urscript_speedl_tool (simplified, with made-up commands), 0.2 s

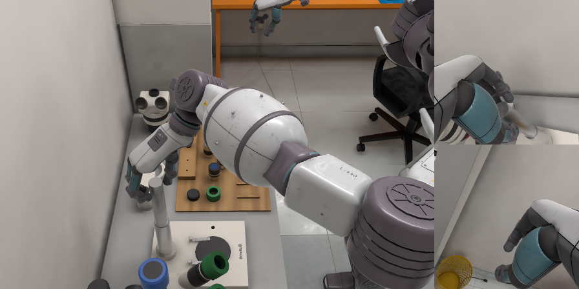R 164 840 1470, -18 98 3, -97 -18 16, 15, tips 22 33 154, 23 83 155, 9 55 93. L -140 743 623, -1 100 2, 81 -1 59, 38, tips 22 -29 153, 34 -87 154, 9 -87 155. Base. Camera 1893, 0 70 71, 100 0 0

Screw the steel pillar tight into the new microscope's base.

right: speedl(in_tool([0.000, 0.000, 0.000, 0.00, 0.00, 0.00]), a=5)
right: rq_move(223)
right: set_thumb([0.000, 0.000, 0.000])
right: set_index([0.000, 0.000, 0.000])
right: set_middle([0.000, 0.000, 0.000])
left: speedl(in_tool([-0.001, 0.000, -0.001, 0.01, -0.01, -1.66]), a=5)
left: rq_move(174)
left: set_thumb([0.000, 0.000, 0.000])
left: set_index([0.000, 0.000, 0.000])
left: set_middle([0.000, 0.000, 0.000])
set_base([0.000, 0.000, 0.00])
